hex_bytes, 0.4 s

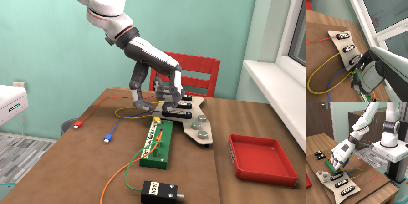R 30 287 597, 6 93 -35, 98 1 20, 9, tips 25 45 155, 25 88 157, 8 62 106, -14 57 94, -30 56 85. Base. Camera 1106, 2 40 92, 100 -6 0

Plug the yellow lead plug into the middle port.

7FD806812800800800EF0800800800800800800800800800800800800800800800800800800
